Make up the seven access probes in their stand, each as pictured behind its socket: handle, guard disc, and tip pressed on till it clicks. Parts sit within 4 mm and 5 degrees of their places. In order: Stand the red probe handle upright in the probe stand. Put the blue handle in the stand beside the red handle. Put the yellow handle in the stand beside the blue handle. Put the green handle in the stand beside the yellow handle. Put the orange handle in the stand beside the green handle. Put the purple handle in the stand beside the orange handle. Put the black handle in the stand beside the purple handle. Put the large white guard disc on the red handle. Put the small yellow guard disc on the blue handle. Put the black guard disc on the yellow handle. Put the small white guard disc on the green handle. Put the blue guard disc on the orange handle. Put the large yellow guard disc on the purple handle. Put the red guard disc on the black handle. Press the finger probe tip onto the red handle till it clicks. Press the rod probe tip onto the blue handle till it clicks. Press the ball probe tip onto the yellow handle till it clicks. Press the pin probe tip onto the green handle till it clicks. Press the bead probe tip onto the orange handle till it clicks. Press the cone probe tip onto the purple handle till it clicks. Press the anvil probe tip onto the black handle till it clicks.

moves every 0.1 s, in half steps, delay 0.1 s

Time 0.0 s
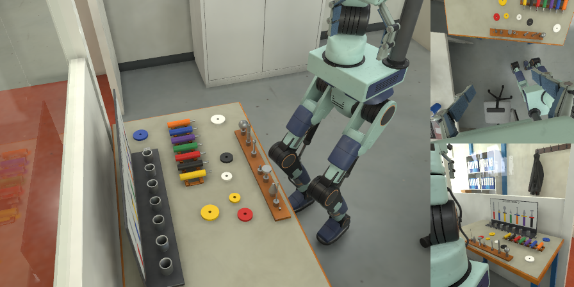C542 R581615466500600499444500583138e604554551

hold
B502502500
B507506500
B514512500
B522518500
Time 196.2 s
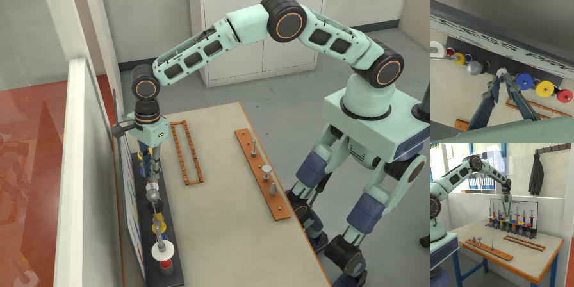C542 R447693441490599491425499566016e536595468

R500510500
hold
hold
hold
R500504500
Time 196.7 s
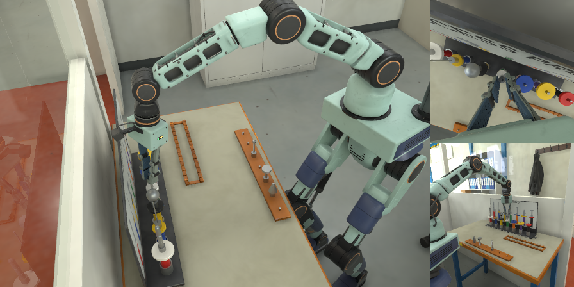C542 R447694440489599490425498566016e535596467

R499508498502500499500
R501514497
R500516500
R501520502
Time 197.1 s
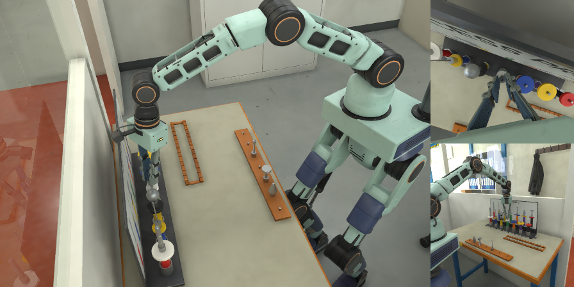C542 R447696440490599491425498566016e534597467

R501526502
R500530500
R500530500
R503530501
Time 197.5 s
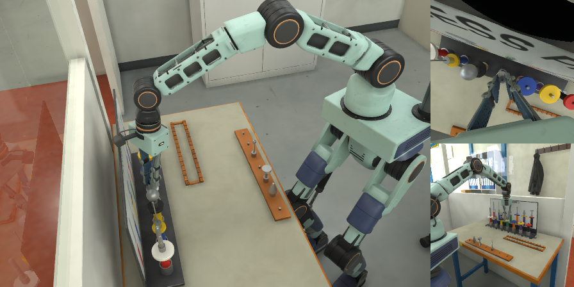C542 R447699440489599491425498566016e534599467

hold
R501520502
R500510500
R500500500
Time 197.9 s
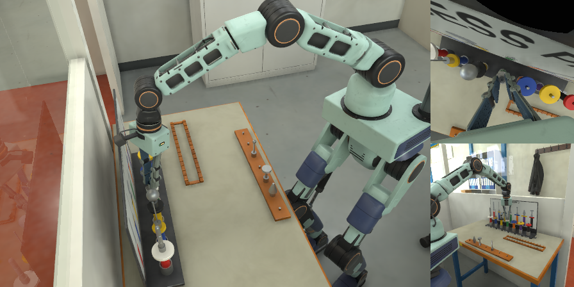C542 R447699440488599491425498566016e534599467

R500492500
hold
R500494500
hold
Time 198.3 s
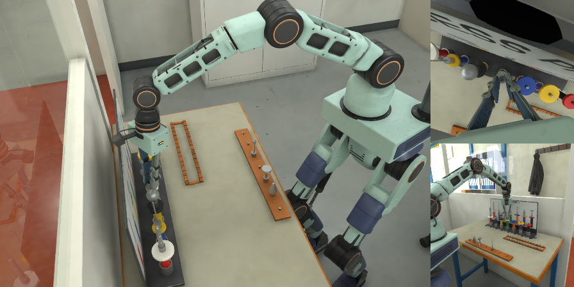C542 R447698440489599491425498566016e534598467

hold
R500502500
R500506500
R500506500
hold
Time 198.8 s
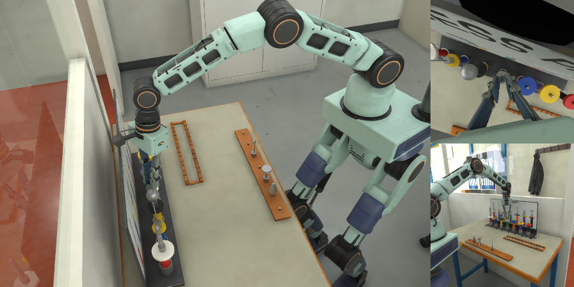C542 R447699440490599491425498566016e534599467

hold
R500500500500500500512
hold
hold
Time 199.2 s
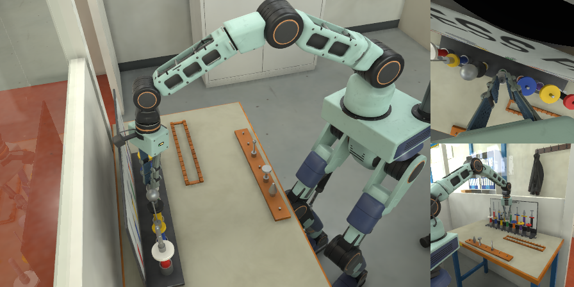C542 R447699440489599491425498566023e534599467

hold
R501500502
R507494510
R516486518
R530482528
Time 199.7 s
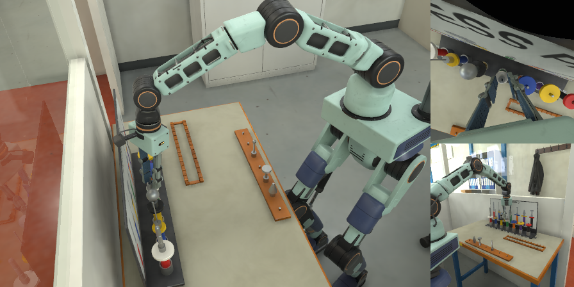C542 R447699440490599491425498566029e534598467

R544484539500502500500
R562488552500500500500
R580490561499496498500
R589494564499496498500
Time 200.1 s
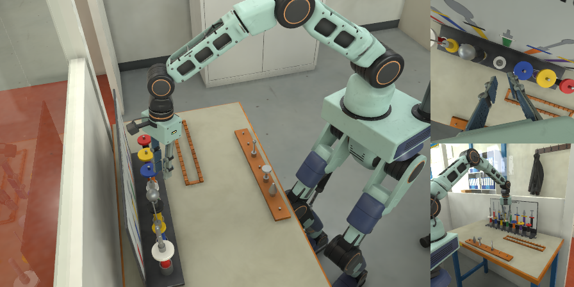C542 R457696449489599491425498567029e541586471

R591498563499496498500
R593500561501496497500
R593502561501496497500
R593502561499496498500
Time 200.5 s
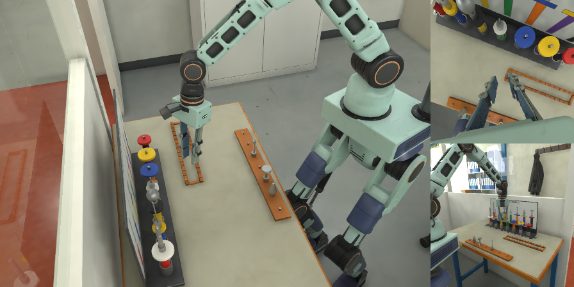C542 R477695463489599490423498564029e553573480

R591504561
R591506563
R591506561
R590508560
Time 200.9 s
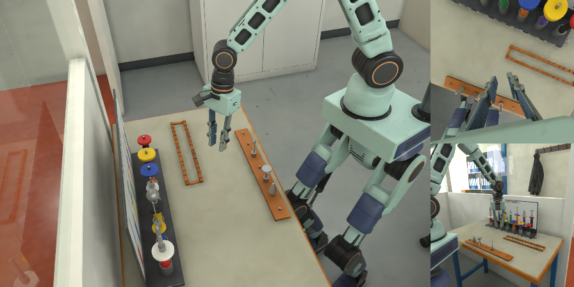C542 R497696476489599489422498563029e566564487

R588512558
R580514552501502497500
R569516545499506498500
R551518534499506498500
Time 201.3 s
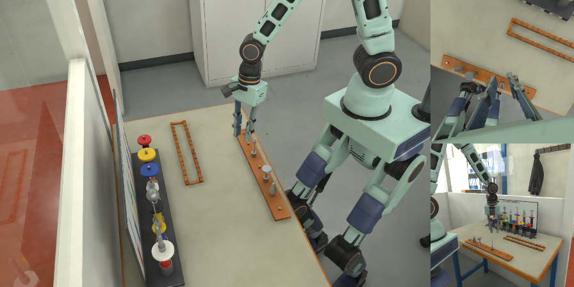C542 R514698487489599490422498563029e576559493

R535520525501504497500
R518520511
R505518503502502499500
R500512500
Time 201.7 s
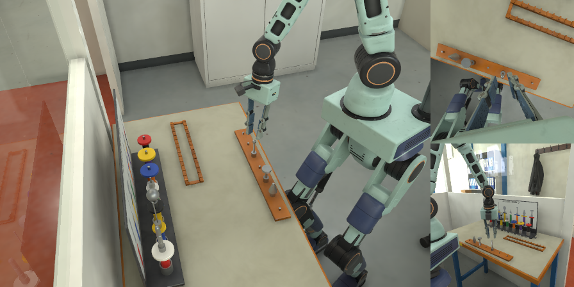C542 R524702493490599490425499566029e578558495

R500504500
hold
hold
R498514501
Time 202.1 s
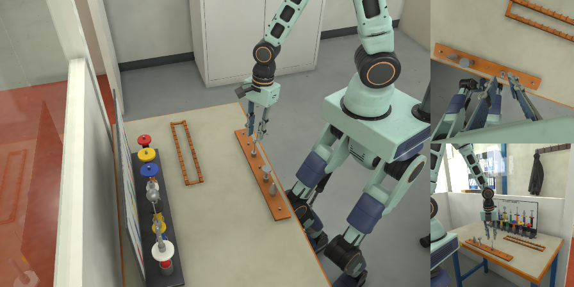C542 R524704494490599490425499566029e576559495

R498530501
R498552501
R500566500
R502564499
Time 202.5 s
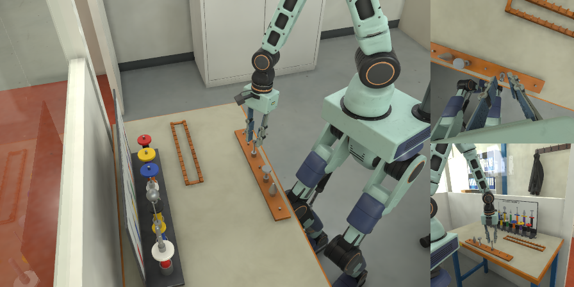C542 R524712494490599490425499566029e569562497

R500552500
R500536500
R500522500
R500508500
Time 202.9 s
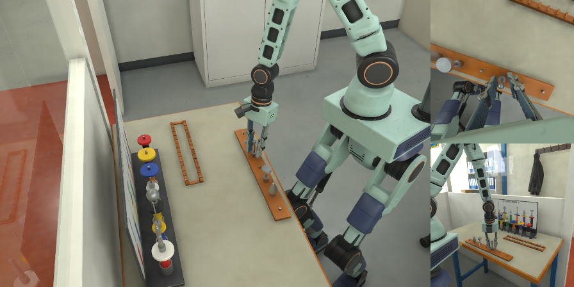C542 R524722494490599490425499566029e558569502

R500502500
hold
hold
R500500500499500498471
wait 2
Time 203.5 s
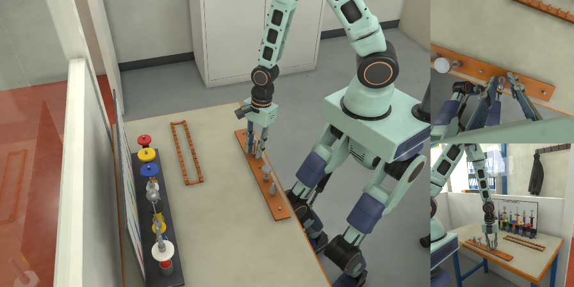C542 R524723494490599490425499566029e557570503

hold
hold
hold
hold
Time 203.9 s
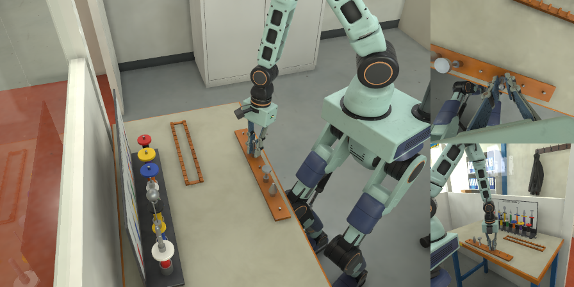C542 R524723494490599490425499566017e557570502

hold
R500486500
R497470499
R482454491501498502500e537474463
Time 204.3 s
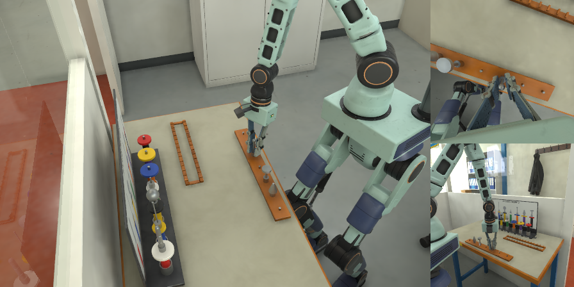C542 R524721494490599490425499566016e558569502

R461444483500496500500e536476453
R437442472500496500500e522486451
R417448463500496500500
R407456458
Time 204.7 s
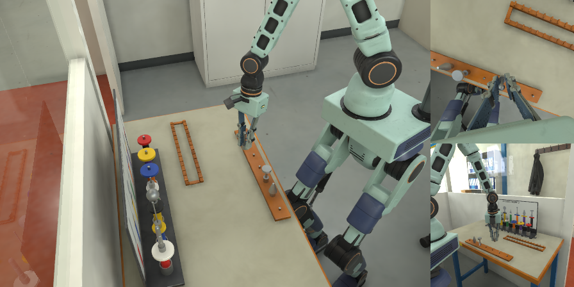C542 R514709489490599490424499564016e564564493

R405462457
R402464455
R402468455
R402472455
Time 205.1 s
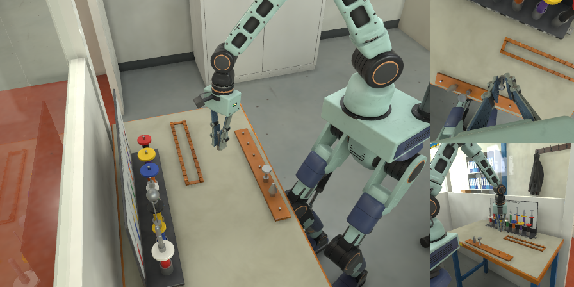C542 R493700480491599490423500564016e560567486

R402474455
R402476455501502502500
R399478454
R399480454499504503500
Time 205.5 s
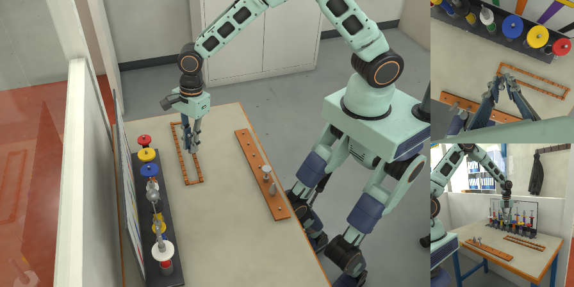C542 R471695470491599491424499564016e551574481

R400482456
R410486459499502503500
R419490463499502503500
R437498472
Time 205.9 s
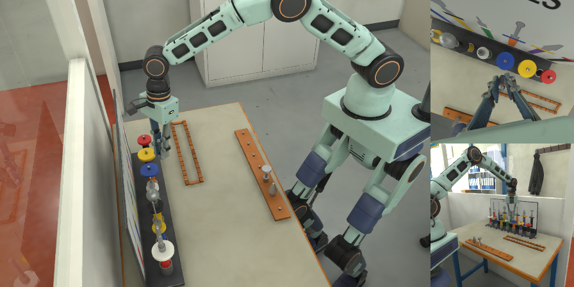C542 R451691461491599490425500566016e539587476

R455504483
R476512491
R492514496
R500510500
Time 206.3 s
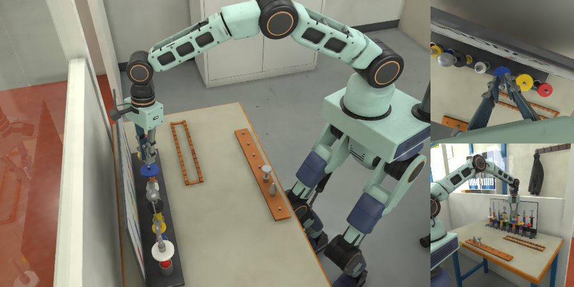C542 R443693458490599490425499566016e533597474

R500502500
hold
hold
R500506500503500501500
R499512498
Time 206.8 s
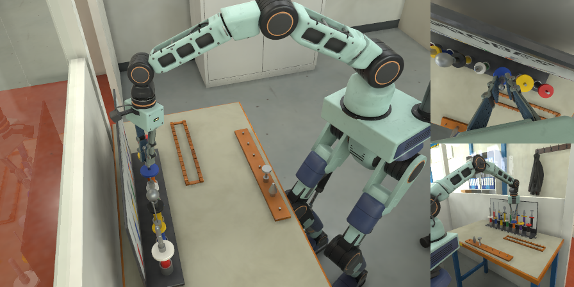C542 R443694458490599490425499566016e532597474

R499516498
R500518500
R500520500
R500526500
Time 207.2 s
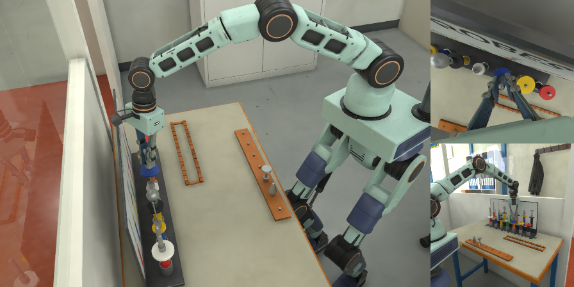C542 R442697458489599491425498566016e532598474

R501530502
R501532502
R501530502
hold
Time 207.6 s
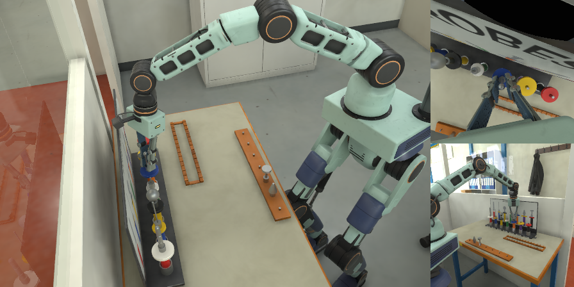C542 R442699458489599491425498566016e531599474

R502520499
R502510499
R502500499
R500492500501500497500
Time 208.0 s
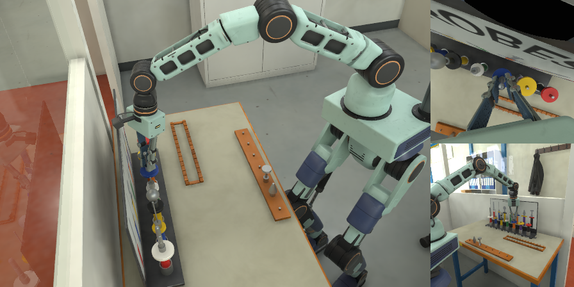C542 R442699458488599491425498566016e532599474

R500492500
hold
R501498502
hold
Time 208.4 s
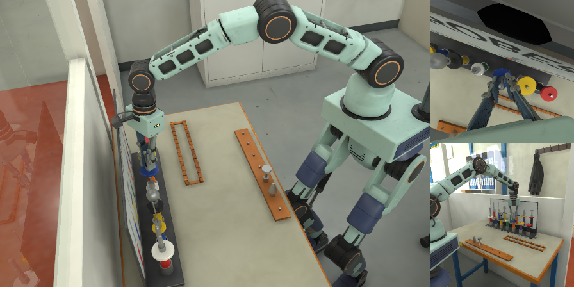C542 R442698457490599491425498566016e532599473

hold
hold
R500504500
R500506500
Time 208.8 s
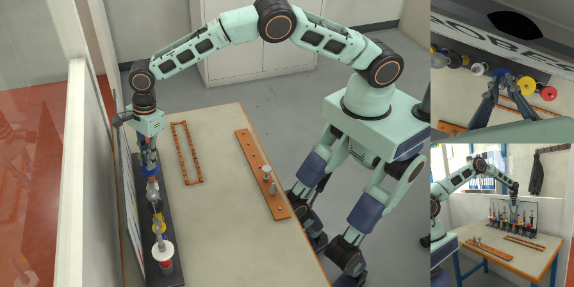C542 R442698458490599491425498566016e532599474

R500506500
hold
hold
R500500500500500500520
hold
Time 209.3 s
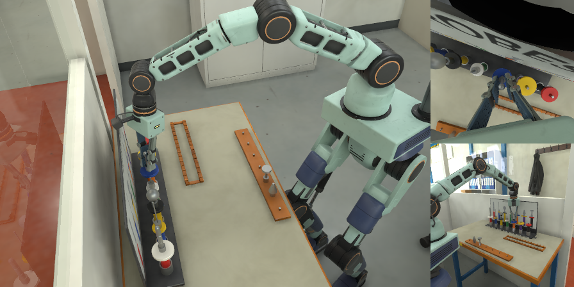C542 R442699458490599491425498566016e531599474

hold
hold
hold
hold
R506496505
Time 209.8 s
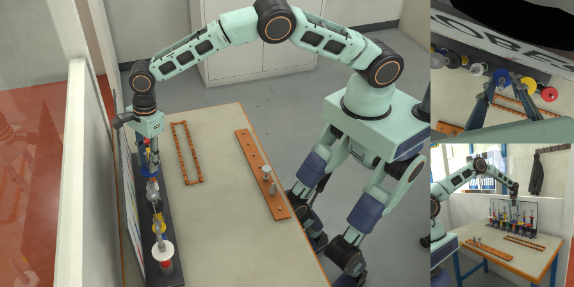C542 R442699458490599491425498566037e531599474

R510492512
R518486517
R527484519
R547486515
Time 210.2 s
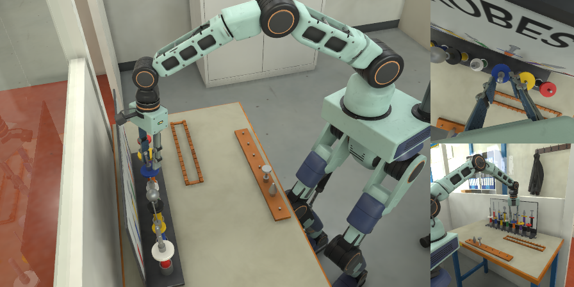C542 R445697460489599491425498566037e533596475

R571490507500502500500e546442494
R590496499500504500500
R601498493501506497500
R602502491501506497500
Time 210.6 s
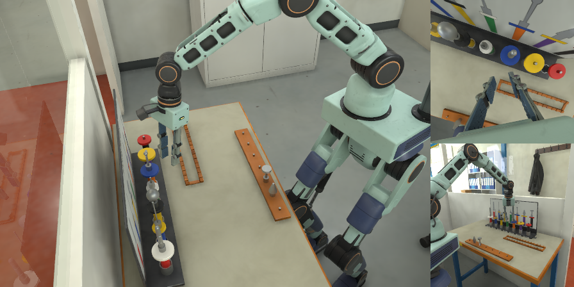C542 R461696461489599491427498568037e543583474

R603504488499506498500
R605506488499504498500
R603506488499504498500
R603508486
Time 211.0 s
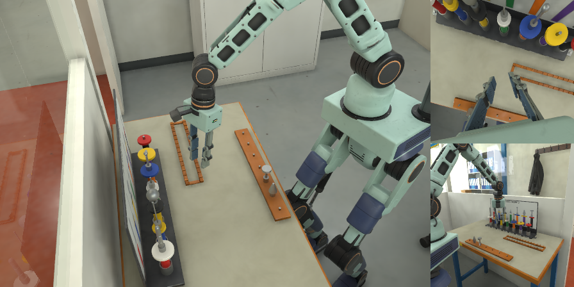C542 R484696458488599491429498571037e557572474

R601508487
R602512484
R602512484
R600514485499498498500
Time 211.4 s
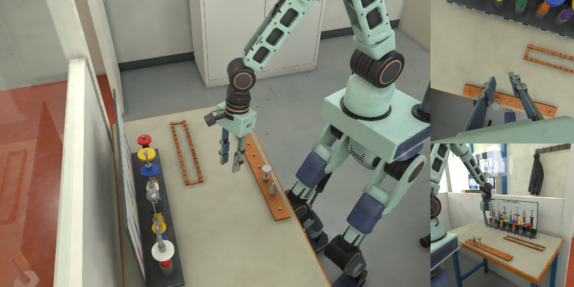C542 R506699455488599491430498571037e569564474

R600516485499496498500
R592518486499494498500
R580520487499494498500
R562522491499494498500
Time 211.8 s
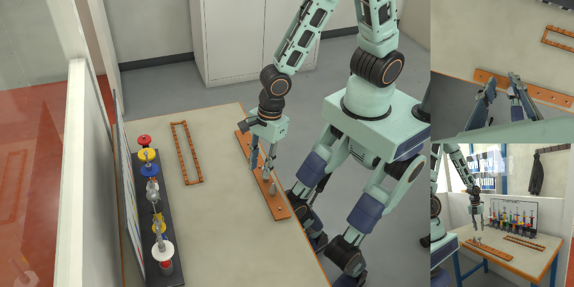C542 R527702451489599490428499569037e579560475

R544524492499494498500
R525524494501494497500
R510520499
R502514499
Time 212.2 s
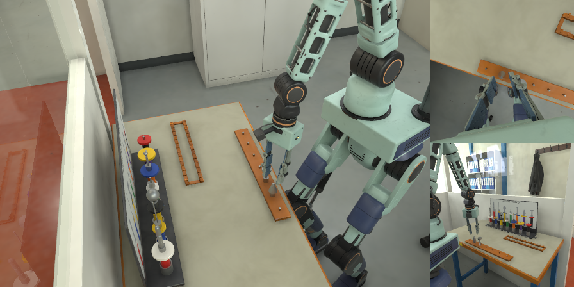C542 R535707450490599490425499566037e579560474

hold
hold
hold
R499510498
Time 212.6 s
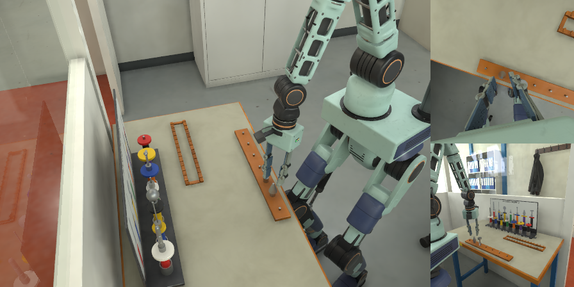C542 R535709450490599490425499566037e577561473

R499522498498500501500
R500538500
R502548499
R502548499
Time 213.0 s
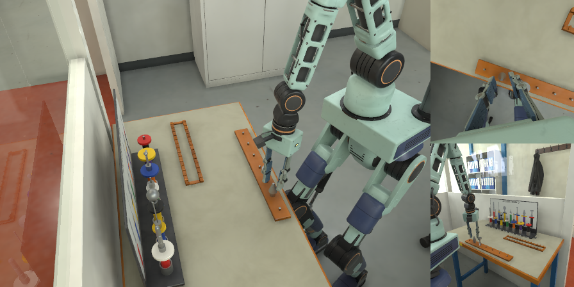C542 R535715450490599489425499566037e572563472

R500538500
R500524500
R500514500
R500508500
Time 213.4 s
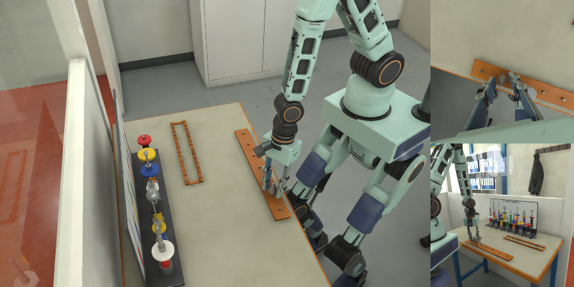C542 R535722449490599489425500566037e563568471

hold
hold
hold
R500500500500500500463
hold
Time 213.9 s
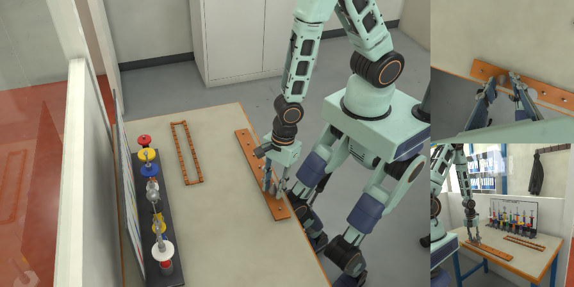C542 R535723449490599489425499566036e562569471

hold
hold
hold
hold
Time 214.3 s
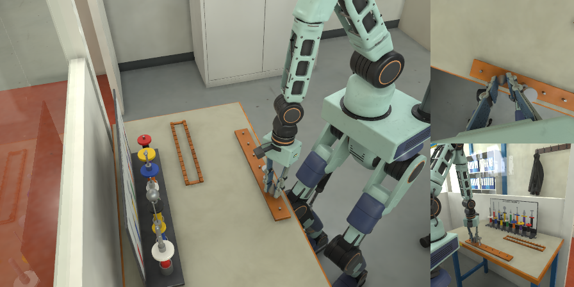C542 R535723449490599489425499566023e562569471

hold
hold
R500486500
R496470501
R481454506
